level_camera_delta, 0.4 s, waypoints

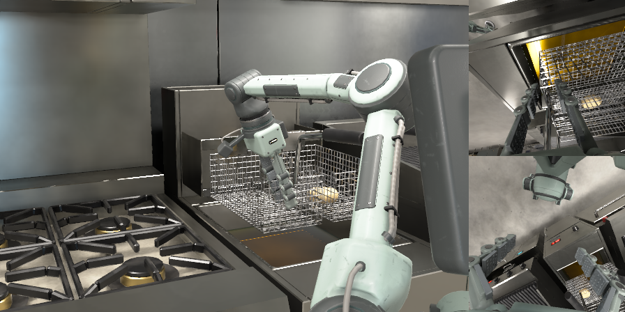R 406 116 726, 0 100 0, -93 0 36, 116. L 101 307 1054, 33 93 17, -41 -2 91, 34. Camera 390, 0 21 98, 100 0 0

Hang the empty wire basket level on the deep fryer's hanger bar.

R500500500 L455373463
